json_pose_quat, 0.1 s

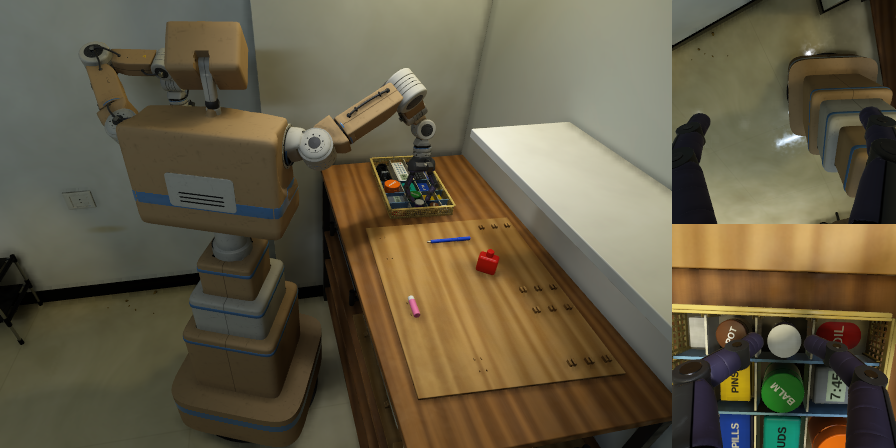R 297 -576 64, -27 -9 -96, -32 95 0, 35, tips 0 -26 146, 0 25 147. L 306 270 165, 0 0 -100, 0 -100 0, 126, tips 0 75 146, 0 -74 147. Base. Camera -973 -532 882, 78 15 -60, 20 -98 1
{"right": {"position": [0.297, -0.576, 0.064], "rotation": [0.142, 0.160, -0.977, 0.023], "gripper": 0.035, "thumb": [0.000, -0.026, 0.146], "index": [0.000, 0.025, 0.147]}, "left": {"position": [0.306, 0.270, 0.165], "rotation": [0.000, 1.000, 0.001, -0.001], "gripper": 0.126, "thumb": [0.000, 0.075, 0.146], "index": [0.000, -0.074, 0.147]}, "base": [0.000, 0.000, 0.000]}

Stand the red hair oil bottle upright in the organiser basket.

{"right": {"position": [0.295, -0.577, 0.081], "rotation": [0.143, 0.165, -0.976, 0.023], "gripper": 0.043, "thumb": [0.000, -0.030, 0.146], "index": [0.000, 0.029, 0.147]}}
